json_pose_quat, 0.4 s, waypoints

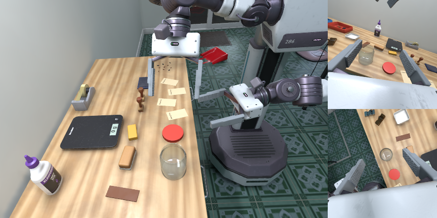R 502 -530 290, 57 -9 -82, -17 -99 0, 104. L 466 -431 188, 19 -98 -10, -98 -19 0, 104. Camera 883 -529 591, -73 -6 -68, -1 100 -7
{"right": {"position": [0.502, -0.530, 0.290], "rotation": [0.024, 0.950, -0.082, 0.300], "gripper": 0.104}, "left": {"position": [0.466, -0.431, 0.188], "rotation": [0.424, 0.572, -0.473, 0.518], "gripper": 0.104}}

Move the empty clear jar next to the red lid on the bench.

{"right": {"position": [0.502, -0.530, 0.187]}, "left": {"position": [0.467, -0.431, 0.086]}}
